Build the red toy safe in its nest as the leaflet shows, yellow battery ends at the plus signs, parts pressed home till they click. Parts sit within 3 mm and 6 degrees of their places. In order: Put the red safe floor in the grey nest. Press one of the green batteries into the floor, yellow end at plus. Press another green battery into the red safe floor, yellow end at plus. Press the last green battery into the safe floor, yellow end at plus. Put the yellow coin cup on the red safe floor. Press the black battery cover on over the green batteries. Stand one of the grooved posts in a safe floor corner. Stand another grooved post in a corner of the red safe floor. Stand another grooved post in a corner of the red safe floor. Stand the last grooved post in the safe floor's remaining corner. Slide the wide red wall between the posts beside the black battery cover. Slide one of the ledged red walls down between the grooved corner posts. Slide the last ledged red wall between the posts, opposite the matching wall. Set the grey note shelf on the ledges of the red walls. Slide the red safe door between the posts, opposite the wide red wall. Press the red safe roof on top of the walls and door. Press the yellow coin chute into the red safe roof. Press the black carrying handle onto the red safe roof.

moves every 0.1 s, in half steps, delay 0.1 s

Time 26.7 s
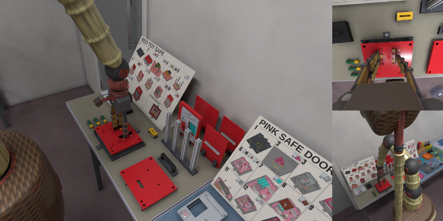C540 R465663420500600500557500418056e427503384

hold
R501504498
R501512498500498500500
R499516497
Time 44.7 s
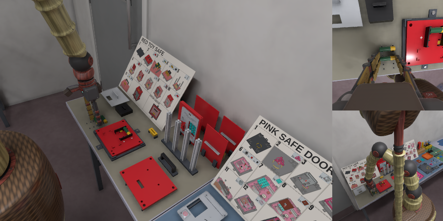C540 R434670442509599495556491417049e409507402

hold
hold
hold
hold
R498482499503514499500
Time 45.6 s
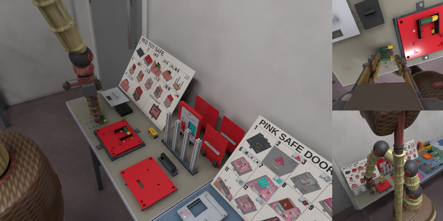C540 R434664443508600496529494404049e408504399

R502482523508586503500
R502488526507586504500
R501490527507586504500
R500492524507586504500
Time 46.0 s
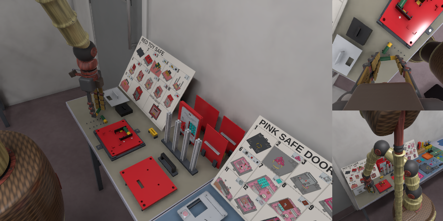C540 R434661449503600498459499409049e408504399

R500494524506586506500
R502498526506586506500
R504498527503586507500
R502500526501586506500
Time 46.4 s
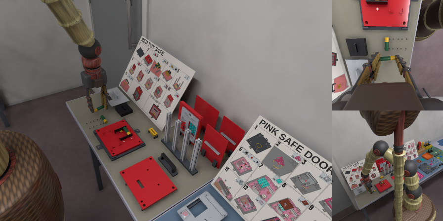C540 R435661455498600501413499450049e410506401

R499502526501586506500
R498508525500588507500
R499512523500586507500
R500516517500578507500
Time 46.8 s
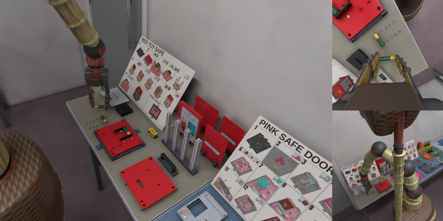C540 R435663460495600502400494504049e412508403

R499520509498566506500
R499524502499542504500
R498524499501518503500
R498514496
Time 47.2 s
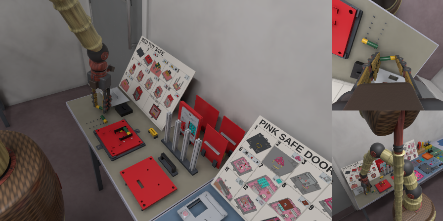C540 R434668463492600504410491543049e414511407

R499504497
R499496497501500498500
R499496497
hold
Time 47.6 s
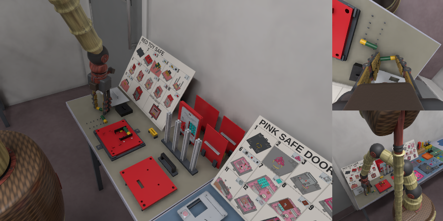C540 R434670463492600504411491544049e415513408

R499498497499500502511
hold
hold
hold
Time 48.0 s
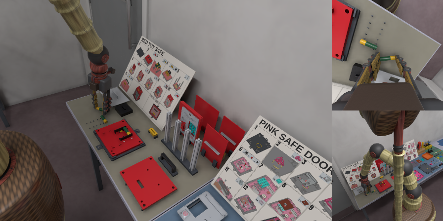C540 R434670463491600504411491544049e415513408

hold
hold
hold
hold
R499482497501494498472
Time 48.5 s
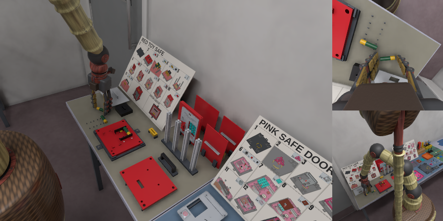C540 R434670463491600504411491544060e415513408

R499472497501484498500
R499472497502462497500
R499484497503438495500
R498490499503424492500
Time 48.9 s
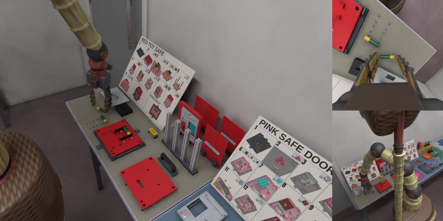C540 R434666462493600504404492525057e414511406

R498492499503418492500
R498490499502418494500
R499490497502418494500
R499490497502418494500
